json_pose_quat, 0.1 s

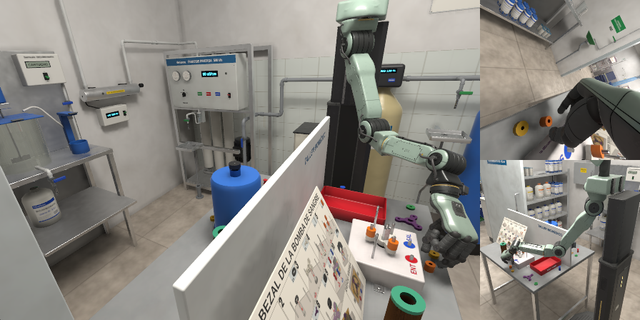R 690 316 56, 17 -32 -93, 87 49 -1, 20, tips 19 29 149, 20 83 150, 8 52 89, -13 49 80. Base. Camera 1379 108 576, -80 -46 -38, -48 88 -5
{"arm": {"position": [0.690, 0.316, 0.056], "rotation": [0.157, 0.496, 0.849, -0.095], "gripper": 0.020, "thumb": [0.019, 0.029, 0.149], "index": [0.020, 0.083, 0.150], "middle": [0.008, 0.052, 0.089], "ring": [-0.013, 0.049, 0.080]}, "base": [0.000, 0.000, 0.000]}

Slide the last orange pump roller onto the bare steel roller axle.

{"arm": {"position": [0.690, 0.316, 0.048], "rotation": [0.156, 0.494, 0.850, -0.093], "middle": [0.007, 0.053, 0.089], "ring": [-0.013, 0.049, 0.079]}}
